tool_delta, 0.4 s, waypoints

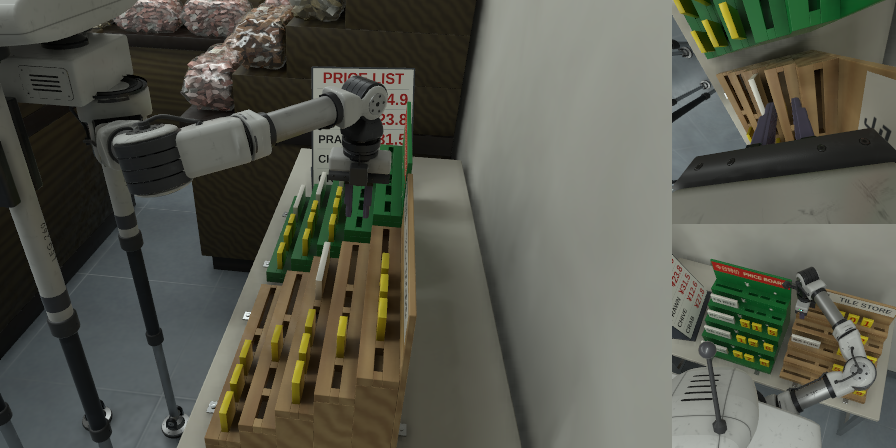R 58 514 857, 1 100 1, 99 -1 -11, 22. Base. Camera 783, 2 54 84, 100 -3 0

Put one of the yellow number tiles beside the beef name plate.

R345499498500499501500
